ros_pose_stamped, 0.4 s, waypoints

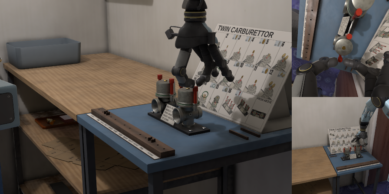R 739 4 935, 0 0 -100, 100 9 0, 13, tips 0 -19 158, 30 124 157, 0 17 161, -30 119 162. Base. Camera -172 -953 1232, 59 77 -24, 79 -62 -3
pose: {position: {x: 0.7391, y: 0.0040, z: 0.9351}, orientation: {x: -0.675, y: -0.738, z: 0.000, w: 0.002}}
gripper: {position: 0.0127}
thumb: {thumb_x: 0.0000, thumb_y: -0.0187, thumb_z: 0.1582}
index: {index_x: 0.0303, index_y: 0.1243, index_z: 0.1569}
middle: {middle_x: 0.0000, middle_y: 0.0173, middle_z: 0.1607}
ring: {ring_x: -0.0303, ring_y: 0.1191, ring_z: 0.1619}
base: {forward: 0.0000, left: 0.0000, turn_left: 0.000}

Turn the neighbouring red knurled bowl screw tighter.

pose: {position: {x: 0.7393, y: 0.0035, z: 0.9322}, orientation: {x: -0.345, y: -0.939, z: 0.001, w: 0.001}}
thumb: {thumb_x: 0.0000, thumb_y: -0.0185, thumb_z: 0.1583}
index: {index_x: 0.0303, index_y: 0.1243, index_z: 0.1568}
middle: {middle_x: 0.0000, middle_y: 0.0168, middle_z: 0.1607}
ring: {ring_x: -0.0303, ring_y: 0.1243, ring_z: 0.1566}
base: {forward: -0.0001, left: 0.0000, turn_left: 0.000}
